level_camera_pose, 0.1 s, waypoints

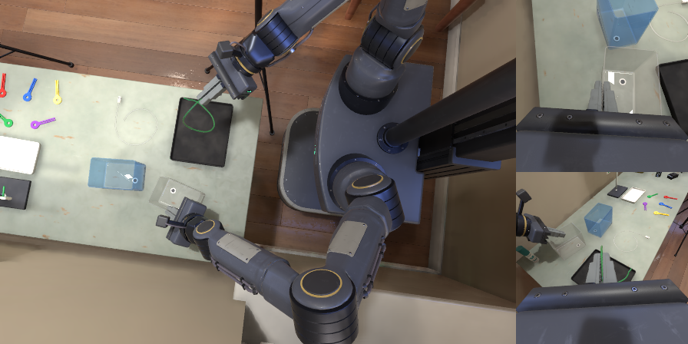R -121 748 247, -73 54 -42, -50 1 87, 3. L -231 903 -18, -60 75 26, 40 0 92, 2. Camera 967, 0 100 10, 100 0 0
R470687312427554458450501587003 L442726246440575526540500592002

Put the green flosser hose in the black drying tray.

R470691309427554458450501587000 L442727246440575527540500592000
